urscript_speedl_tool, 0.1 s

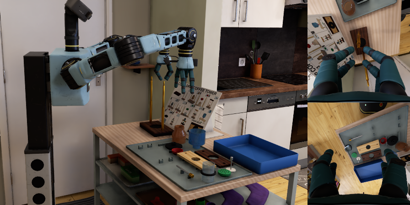R 135 296 1528, 0 100 0, -17 0 98, 112, tips 19 -66 131, 19 66 131, -19 66 131, -19 -66 131. L 64 347 2082, 0 100 0, -98 0 -19, 19, tips 19 18 131, 19 -18 131, -19 -17 131, -19 17 131. Base. Camera 1509, 1 23 97, 100 -3 0

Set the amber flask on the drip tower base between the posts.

speedl(in_tool([0.000, 0.000, 0.000, 0.00, 0.00, 0.00]), a=5) # right
rq_move(0) # right
set_thumb([0.000, 0.000, 0.000]) # right
set_index([0.000, 0.000, 0.000]) # right
set_middle([0.000, 0.000, 0.000]) # right
set_ring([0.000, 0.000, 0.000]) # right
speedl(in_tool([0.047, 0.128, -0.013, 0.00, 0.00, 0.00]), a=5) # left
rq_move(212) # left
set_thumb([0.000, 0.000, 0.000]) # left
set_index([0.000, 0.000, 0.000]) # left
set_middle([0.000, 0.000, 0.000]) # left
set_ring([0.000, 0.000, 0.000]) # left
set_base([0.000, 0.000, 0.00])
